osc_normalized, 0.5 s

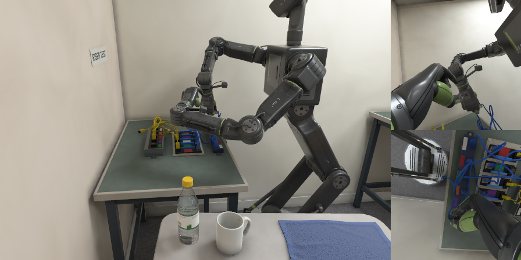R 345 -193 133, -38 -72 -58, 24 53 -81, 0, tips 15 36 125, 24 48 125, 6 50 127, -10 42 56, -22 42 51. L 431 0 258, -48 -79 -38, 0 43 -90, 16, tips 15 -25 124, 15 -69 125, 6 -43 74, -10 -40 66, -22 -39 59. Base. Camera 502 1205 553, -3 -94 -35, -100 4 -1

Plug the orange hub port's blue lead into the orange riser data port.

[0.103, -0.013, -0.001, 0.000, 0.000, 0.000, 1.00, 0.000, 0.000, 0.000, 0.000, 0.000, 0.000, 0.000, 0.000, 0.000, 0.000, 0.000, 0.000, 0.000, 0.000, 0.000, 0.000, 0.000, 0.000, 0.000, 0.000, 0.000, 0.67, 0.000, 0.000, 0.000, 0.000, 0.000, 0.000, 0.000, 0.000, 0.000, 0.000, 0.000, 0.000, 0.000, 0.000, 0.000, -0.115, 0.013, -0.001]
